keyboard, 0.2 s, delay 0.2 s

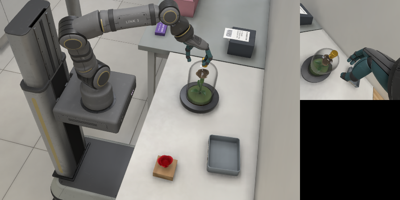R 167 786 875, 0 100 0, 98 0 -19, 38, tips 13 14 104, 18 64 105, 3 65 105. Base. Camera 1890, 0 75 66, 100 -1 0

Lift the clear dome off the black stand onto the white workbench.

> d6 w7
